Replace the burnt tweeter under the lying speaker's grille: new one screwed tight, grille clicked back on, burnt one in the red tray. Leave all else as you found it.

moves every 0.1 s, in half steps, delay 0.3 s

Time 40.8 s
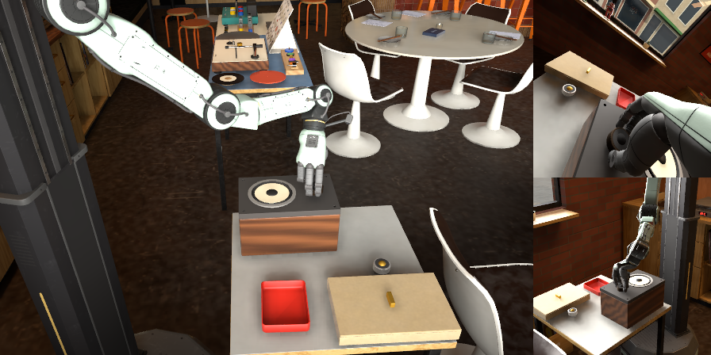C533 R532694530500600500480500402040t520525648i531584649m508585649r487549577e464622512

R500500500498434498500r500501497
R500500500498432500500
R498498500500432500500r500501497
R498500498500434498500
R500500498500434498500r500501497
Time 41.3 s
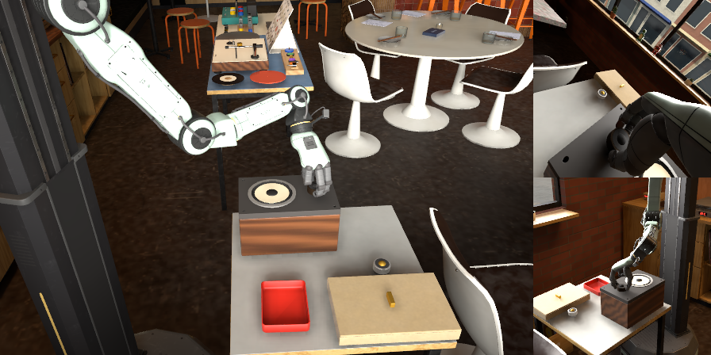C533 R532694530500600500539500408040t520525648i531584649m508584649r487549572e448636504

R500500498500432500500
R500500498502432500500
R498500498502434500500
R498500498500436500500
R500500498500436500500
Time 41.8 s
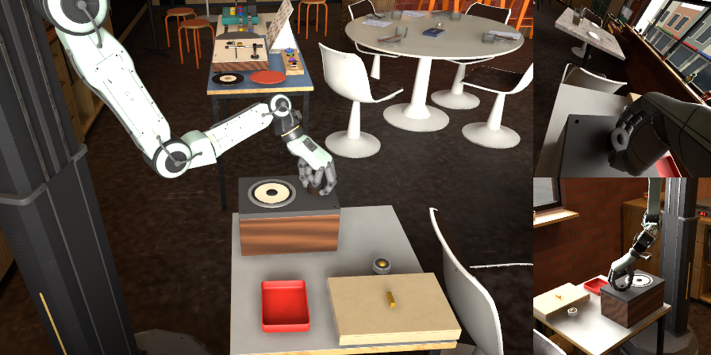C533 R532694530500600499587500450040t521525648i531584650m508584649r487551568e434644491

R498500498502438500500t499518496r500501499
R498498498502442500500
R500500498502442500500
R500500498502442500500
R500500498502442500500
